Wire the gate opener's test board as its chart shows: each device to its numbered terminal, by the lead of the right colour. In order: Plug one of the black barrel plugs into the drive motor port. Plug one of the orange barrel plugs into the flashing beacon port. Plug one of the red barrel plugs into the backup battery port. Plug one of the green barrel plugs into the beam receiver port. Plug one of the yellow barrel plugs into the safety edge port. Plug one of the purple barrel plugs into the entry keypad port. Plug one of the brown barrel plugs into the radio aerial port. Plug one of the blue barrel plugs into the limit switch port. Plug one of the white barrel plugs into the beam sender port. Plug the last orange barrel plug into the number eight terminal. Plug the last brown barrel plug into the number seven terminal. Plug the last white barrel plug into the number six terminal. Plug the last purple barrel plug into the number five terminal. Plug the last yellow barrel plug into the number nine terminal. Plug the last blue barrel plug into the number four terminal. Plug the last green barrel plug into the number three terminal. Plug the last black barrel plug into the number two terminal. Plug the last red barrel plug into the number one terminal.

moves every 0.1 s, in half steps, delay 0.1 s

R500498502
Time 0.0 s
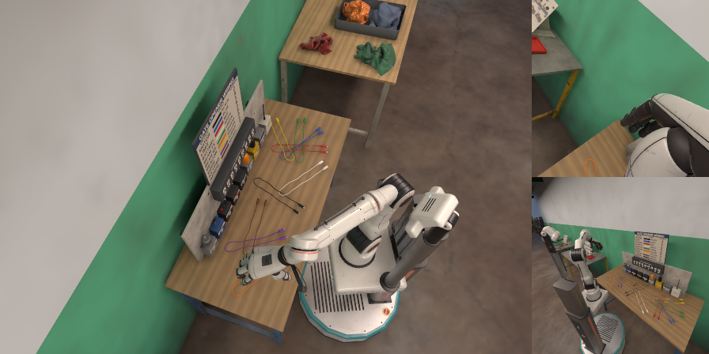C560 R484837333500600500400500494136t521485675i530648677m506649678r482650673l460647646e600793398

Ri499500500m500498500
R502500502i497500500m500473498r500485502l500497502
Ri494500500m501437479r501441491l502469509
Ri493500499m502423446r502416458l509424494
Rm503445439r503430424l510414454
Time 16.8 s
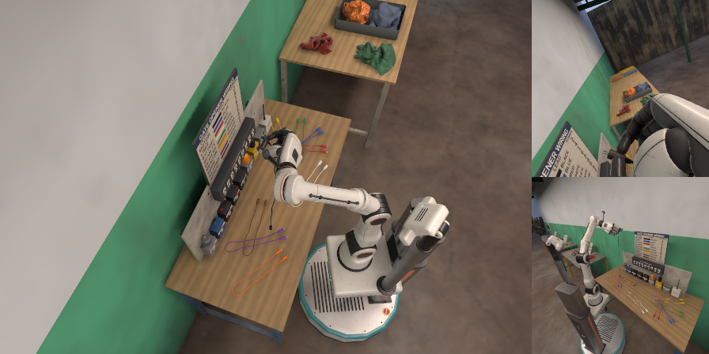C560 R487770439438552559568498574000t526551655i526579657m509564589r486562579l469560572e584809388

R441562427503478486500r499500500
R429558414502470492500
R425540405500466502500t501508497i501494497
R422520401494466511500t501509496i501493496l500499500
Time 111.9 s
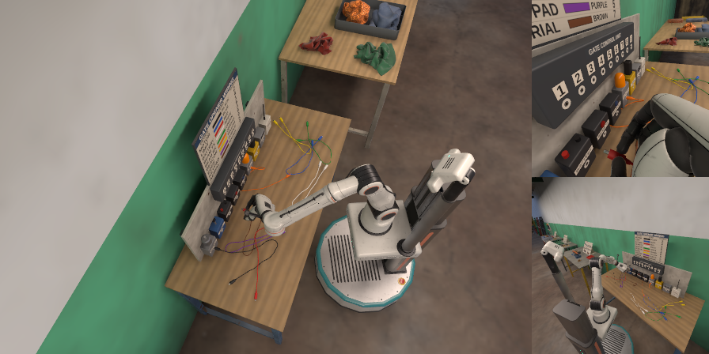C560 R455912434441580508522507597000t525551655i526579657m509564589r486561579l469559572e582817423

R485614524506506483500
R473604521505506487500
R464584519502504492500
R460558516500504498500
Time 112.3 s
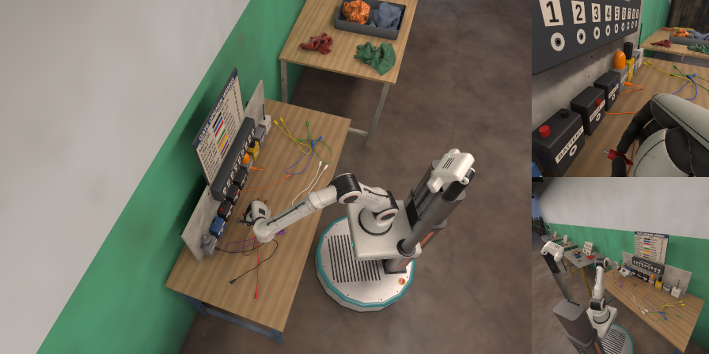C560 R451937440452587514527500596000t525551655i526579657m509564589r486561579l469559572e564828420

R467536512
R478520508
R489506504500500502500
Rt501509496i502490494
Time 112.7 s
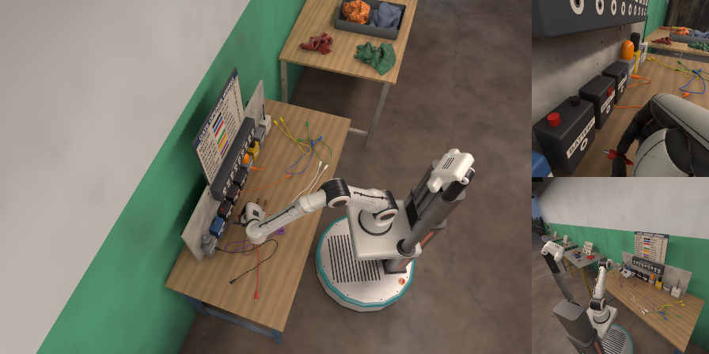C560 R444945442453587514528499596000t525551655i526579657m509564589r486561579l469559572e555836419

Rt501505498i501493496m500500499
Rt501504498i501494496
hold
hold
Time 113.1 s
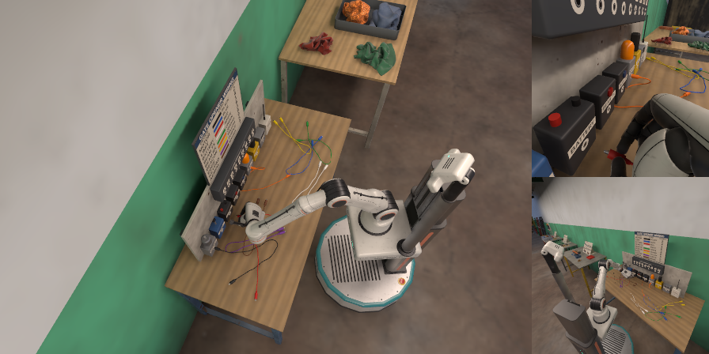C560 R444945442453587514529500596000t525551655i526579657m510564588r486561579l469559572e555837419

hold
R502498500
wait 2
R487494504496502491500
R474492507493504482500
R471496511495502485500t501506498i502493496m500500501
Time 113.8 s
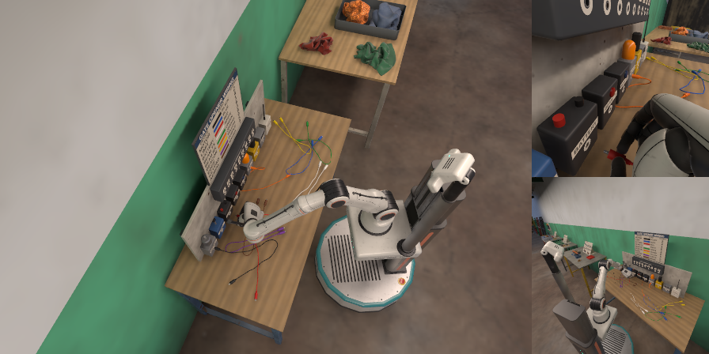C560 R442945442457589513530500596000t525551655i526579656m510564588r486561579l469559572e554838420

R473498511t501507497i502492495
R480498508t501509497i502491495
R486498507t501507497i501492495
R489498506t500505499i500494497
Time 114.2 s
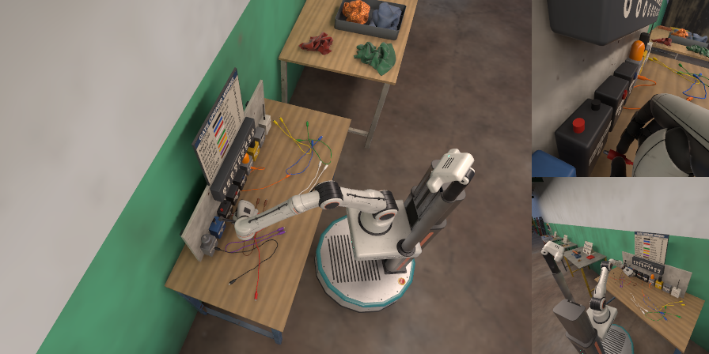C560 R437945444462592512530500595000t525551655i527579656m510564589r486561579l469559572e548843421

R489498504500500502500
R495498503
Rt501505498
Rt501507497i501492495
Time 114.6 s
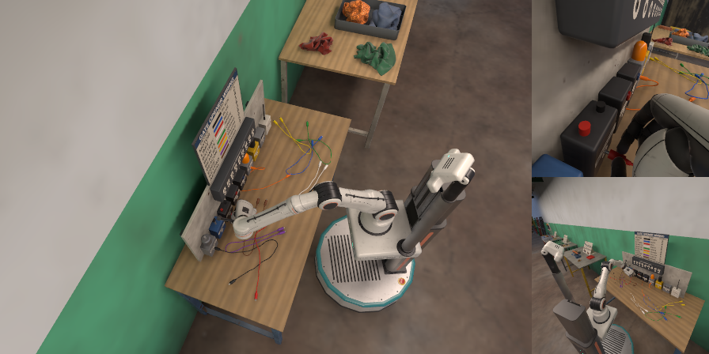C560 R435945445461591512530500595000t524551655i526579657m510564589r486561579l469559572e547845421

Rt502508497i502491495
Rt502510495i502489493
R496496501t502515493i503485491
R494494501t502516492i503484490
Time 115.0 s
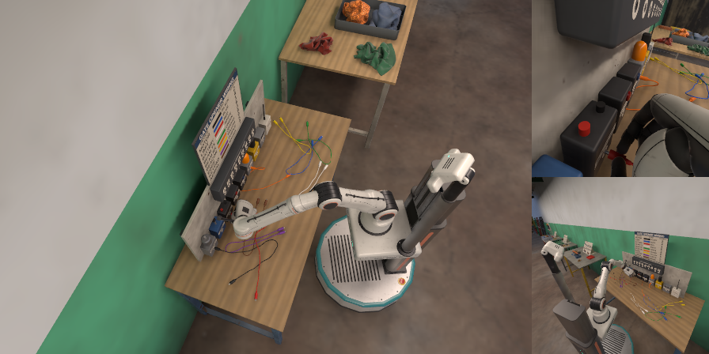C560 R435945445461591512530500595000t525551655i526579657m510564589r486561579l469559572e547845421

R489494504i504483490
R487494505
R485496505t503516493
R483496505
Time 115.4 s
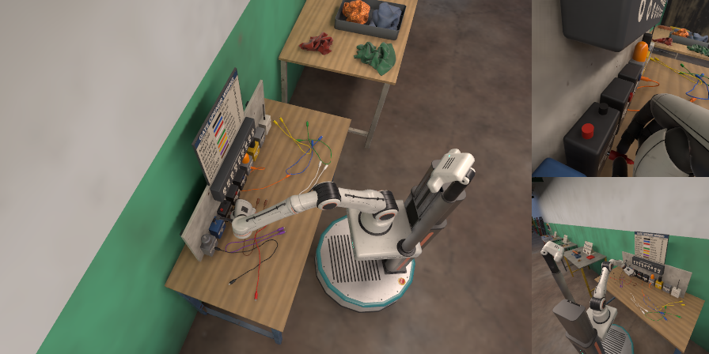C560 R434945445461591512530500595000t523552655i526579657m510564589r486561579l469559572e546846421

R483496505
R487496504
R489494504
hold
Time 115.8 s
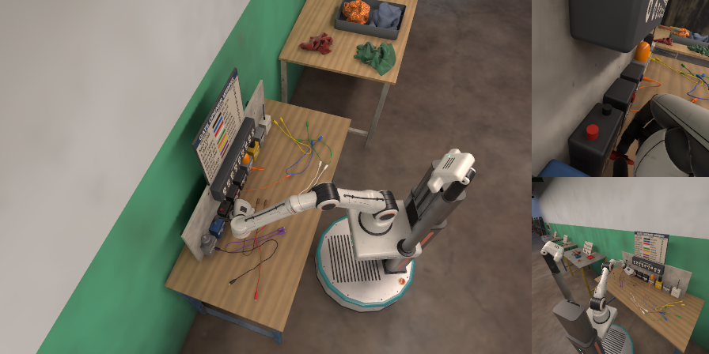C560 R433945446461591512531500595000t522552655i526579657m510564589r486561579l469559572e545847421

Rt504517492i503484491
R491494502
R496494501
R500494500
R502496498
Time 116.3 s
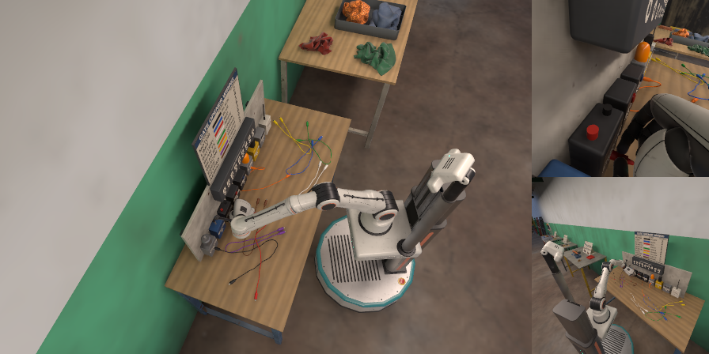C560 R433945446461591512530500595000t522552655i526579657m510564589r486561579l469559572e546847421

R504496499
hold
Rt504512494i503487493m500500499
Rt504513493i503486492
Rt504515492i503485491
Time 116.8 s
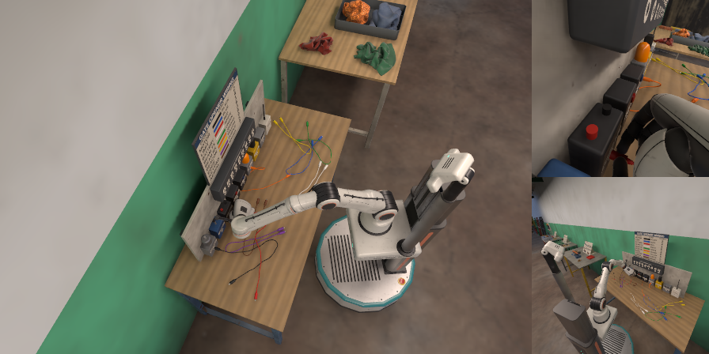C560 R433945446461591512530500595000t523552655i526579658m510564589r486561579l469559572e546846421

Rt502512494i502488493
Rt501504498i501496498
R502496500t500499500i501500500
Rt500498500i500501500
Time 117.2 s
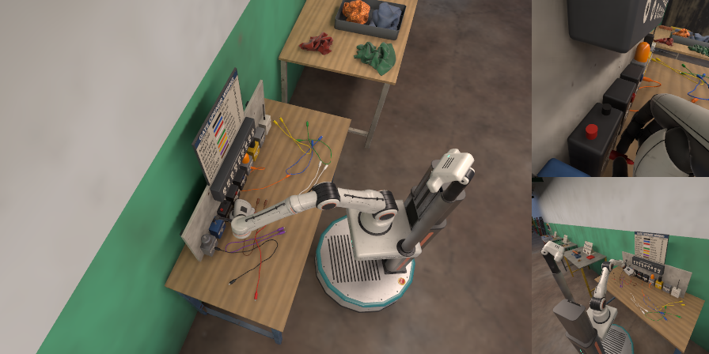C560 R433944445461591512530500595000t523552655i526580658m510564588r486561579l469559572e546846421

Rt500498500i500502500
R504498499t500497500i499503500
Rt500495500i499507499m500499503r500499502l500499502
R504498501t501491500i499510499m500498509
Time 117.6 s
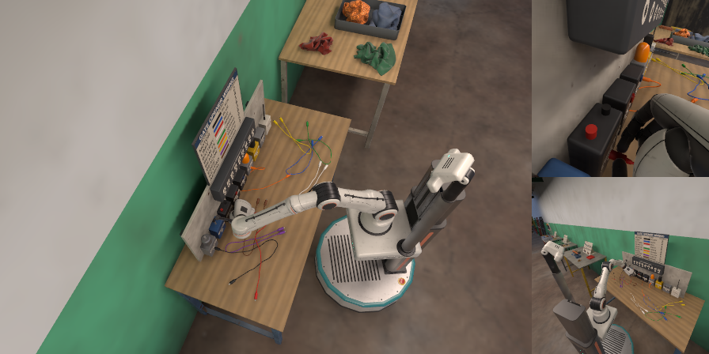C560 R433944445461591512530500595003t523549655i526583658m510564588r486561579l469559572e546846421

R506498501t501493500i499508499m499498512r500497509l501497507
R512488502t501496500m499498510r500498506l501498505
R521476506500500498500m499500507l502497505
R543464521500502498500m500500505r500498505l501499506
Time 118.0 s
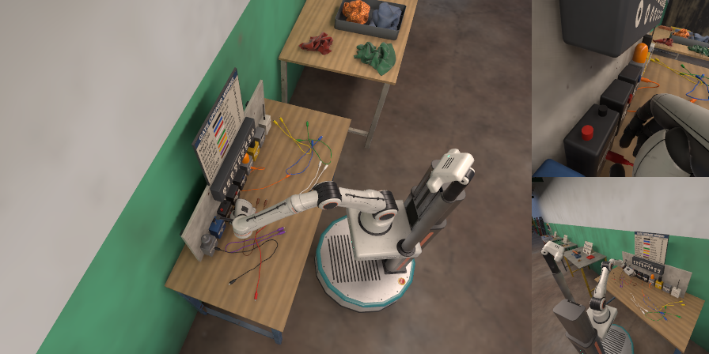C560 R435943445461591512530500595014t524541655i525592657m509561601r486558587l469556579e547845421

R565458540501506496500i500499500
R581460563499512496500r500499504
R587468585499518496500r500500502
R588476599498522498500r500501502
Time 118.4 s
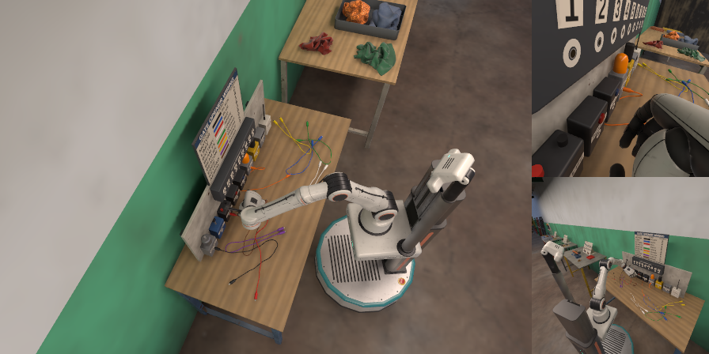C560 R450935456463592514536500593014t524541655i525592657m509561605r486556592l470555584e556834425

R583482602498524498500
R581486604500526498500
R580488608500528498500
R576492607500530500500
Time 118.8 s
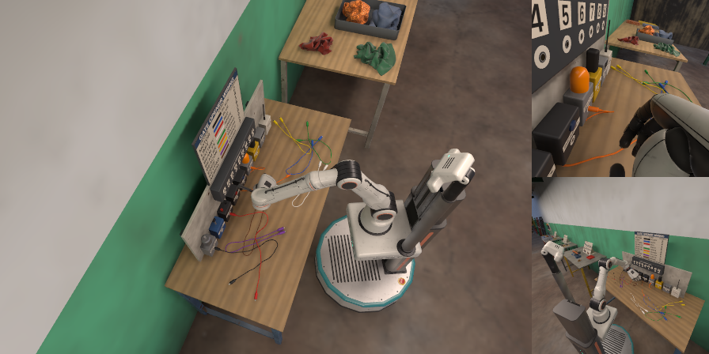C560 R468931478466592519551501586014t524541655i525591657m509562605r486557593l470555584e567825433

R578494611500532500500
R576496609502532500500
R574498609502532502500
R574500611502532502500
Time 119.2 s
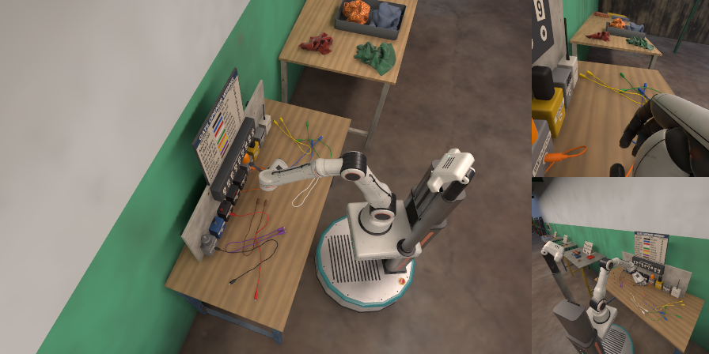C560 R485930503470592526569503572014t524541655i525591657m509562605r486557593l470555584e573822441

R575502613502534502500
R572502610503534505500
R570504610503534505500
R570506610503534505500
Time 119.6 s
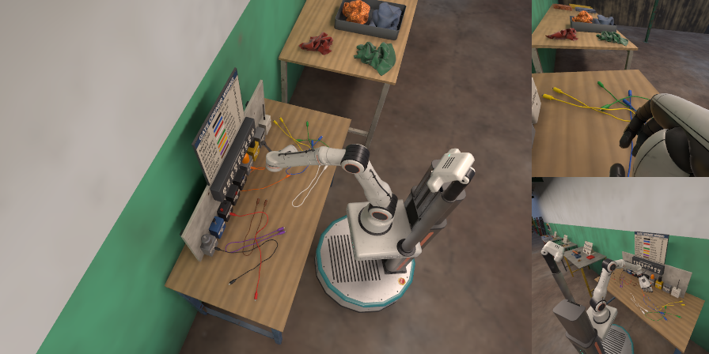C560 R501931528474591532585506553014t524541655i525591657m509562605r486557593l470555584e575821450

R569508612505534505500
R569510614505534505500
R570514610505532505500
R568516609507532505500
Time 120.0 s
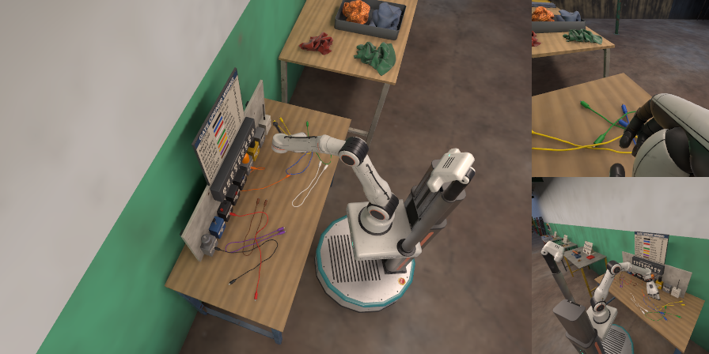C560 R517933553479589540595509530014t524541655i525591657m509562605r486557593l470555584e575825461

R566520609507532507500
R561524604507528507500
R557528601507526505500
R544532584505520503500
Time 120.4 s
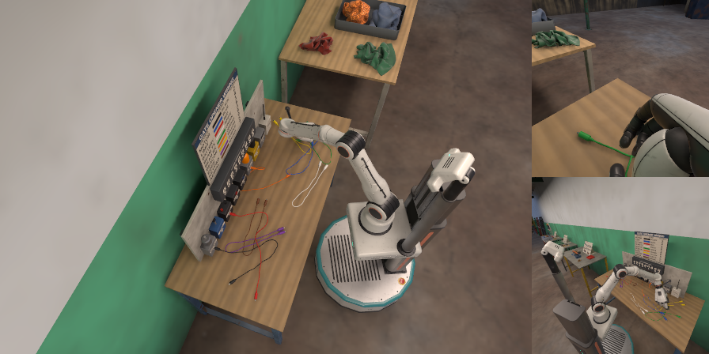C560 R532938577484587547599513508014t524541655i525591657m509562605r486557593l470555584e574831474

R534532566504514501500
R520526541504508501500
R508518522502504500500
R502508509
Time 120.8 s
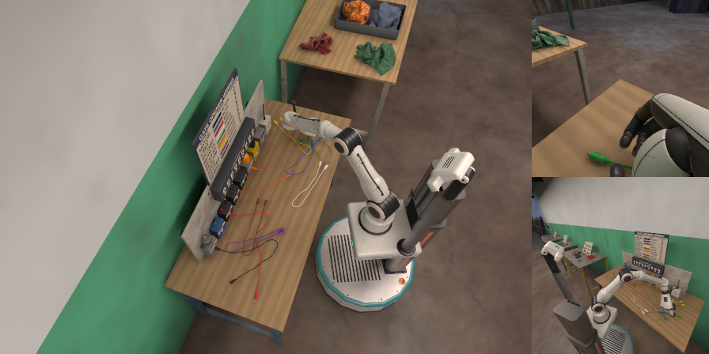C560 R538945590488586549599514498014t524541655i525591657m509562605r486557593l470555584e573840484

R500502500502500500500
R500498498
hold
hold
R500498498
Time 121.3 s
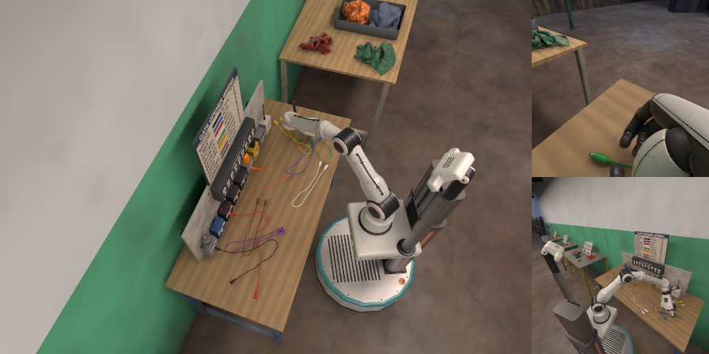C560 R538946591488586550599515498014t524541655i525591657m509562605r486557593l470555584e573841486

R499498496
hold
hold
hold
R503506517
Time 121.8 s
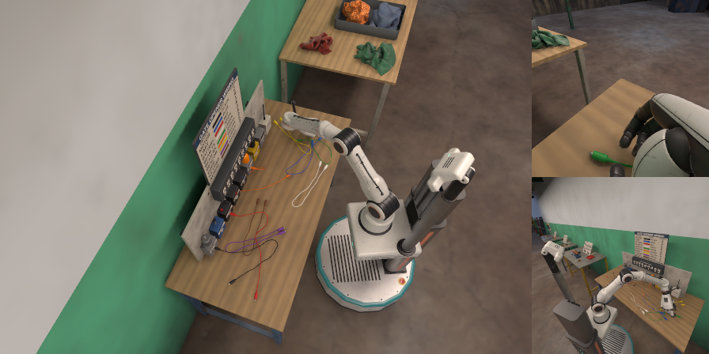C560 R538946591488586550599514498014t524541655i525591657m509562605r486557593l470555584e572841485

R504514533
R506520540
R505522538502500500500
R504526521
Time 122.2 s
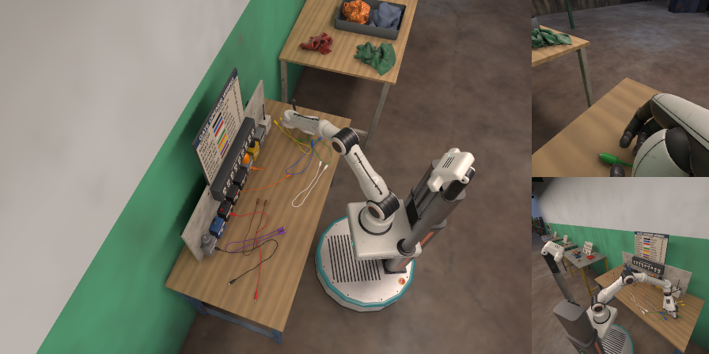C560 R539949597489586550599514498014t524541655i525591657m509562605r486557593l470555584e571846490

R501528506
R502524498
R503516496
R501510496
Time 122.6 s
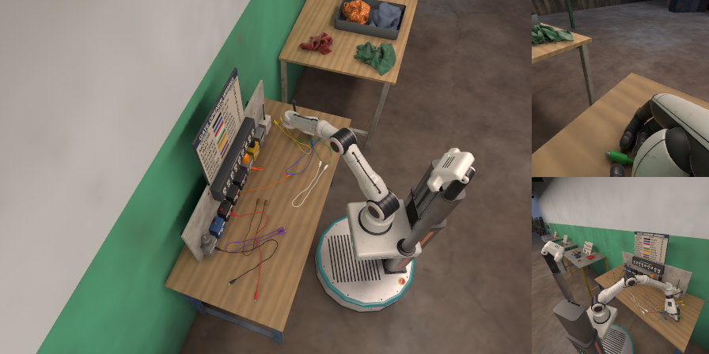C560 R539955600489586550599514498014t524541655i525591657m509562605r486557593l470555584e570850492

hold
Ri499501501
hold
Rt500503500i499498501
Rt500505500i500496501
hold
